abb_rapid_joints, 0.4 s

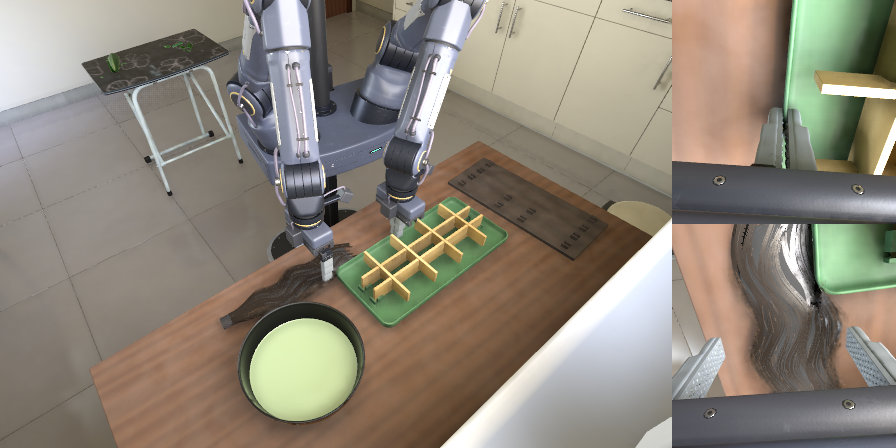R joints -26 43 -42 114 15 30 63, 415 -248 55, 0 0 -100, 99 12 0, 105. L joints -28 59 2 100 -34 36 -21, 413 -25 19, 0 0 -100, 99 16 0, 3. Torso joints 512. Base. Camera 946 -443 748, -62 30 -72, 47 88 -4
T_ROB_R: MoveAbsJ [-25.6,42.9,-42.4,113.8,15.0,29.8,62.6], vmax, fine, tool0;
T_ROB_R: g_MoveTo 104.9;
T_ROB_L: MoveAbsJ [-27.8,58.7,2.1,100.0,-34.1,36.0,-21.4], vmax, fine, tool0;
T_ROB_L: g_MoveTo 2.6;
Set_torso [511.5];
Set_base [0.0,0.0,0.0];

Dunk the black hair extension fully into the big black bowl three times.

T_ROB_R: MoveAbsJ [-20.2,48.5,-37.8,111.2,17.3,25.6,60.6], vmax, fine, tool0;
T_ROB_R: g_MoveTo 109.9;
T_ROB_L: MoveAbsJ [-27.6,58.9,2.2,100.1,-34.3,35.9,-21.8], vmax, fine, tool0;
T_ROB_L: g_MoveTo 0.0;
